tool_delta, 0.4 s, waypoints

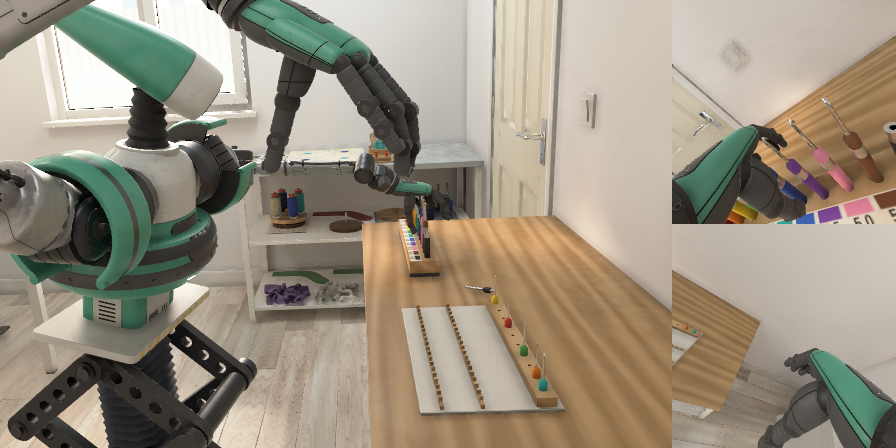R -4 88 505, 0 100 0, 97 0 -23, 96, tips 15 -12 123, 21 106 124, 4 106 125, -13 107 122, -28 104 102. L 219 433 1469, 32 95 5, -94 32 -14, 79, tips 15 0 124, 24 -94 126, 6 -94 125, -10 -40 66, -21 -39 60. Base. Camera 522, -1 28 96, 100 5 0

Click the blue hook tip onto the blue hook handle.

R503502500500500500500 L491505520499500500499t500500500i500500500m500500500r500500500l500500500 B500500500
